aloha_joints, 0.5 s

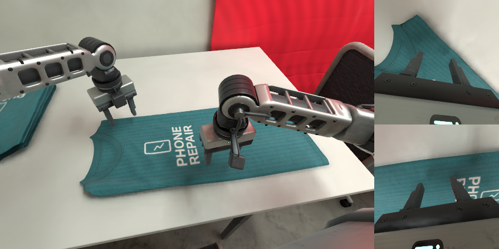R joints 43 47 -60 129 -118 103 72, 319 -171 857, 0 -1 -100, 4 100 -1, 60. L joints 85 13 -100 64 90 -77 -107, 537 67 859, 0 0 -100, 38 -92 0, 60. Torso joints 407. Base. Head -16 50. Camera 114 -21 1276, 62 -18 -77, -28 -96 0
[1.477, 0.233, -1.748, 1.109, 1.577, -1.348, -1.866, 0.55, 0.756, 0.827, -1.041, 2.247, -2.062, 1.796, 1.260, 0.55, 0.407, 0.000, 0.000, 0.000, -0.280, 0.874]

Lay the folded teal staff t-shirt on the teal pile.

[1.477, 0.231, -1.750, 1.119, 1.576, -1.349, -1.895, 0.55, 0.818, 0.803, -1.130, 2.260, -2.047, 1.776, 1.401, 0.55, 0.407, 0.000, 0.000, 0.000, -0.280, 0.874]
